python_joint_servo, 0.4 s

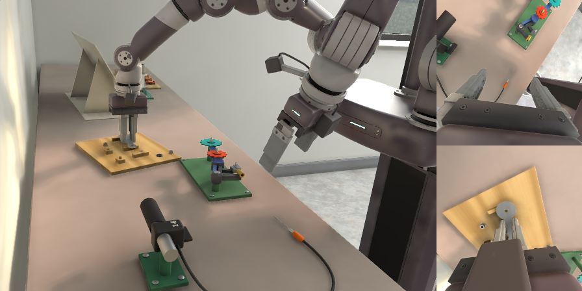R joints 21 58 22 53 0 46 63, 545 -377 29, 0 0 -100, -100 -9 0, 15. L joints 8 -1 39 115 48 36 67, 350 132 171, 8 -42 -90, -90 -43 13, 94. Torso joints 753. Base. Camera 718 709 419, -36 -87 -34, -93 35 7
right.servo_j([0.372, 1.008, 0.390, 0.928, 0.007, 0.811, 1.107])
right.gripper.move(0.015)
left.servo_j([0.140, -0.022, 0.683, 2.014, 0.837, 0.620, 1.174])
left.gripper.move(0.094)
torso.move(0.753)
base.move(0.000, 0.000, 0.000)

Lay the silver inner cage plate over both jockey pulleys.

right.servo_j([0.367, 0.941, 0.401, 0.975, 0.007, 0.821, 1.094])
right.gripper.move(0.000)
left.servo_j([0.141, -0.023, 0.684, 2.015, 0.837, 0.620, 1.173])
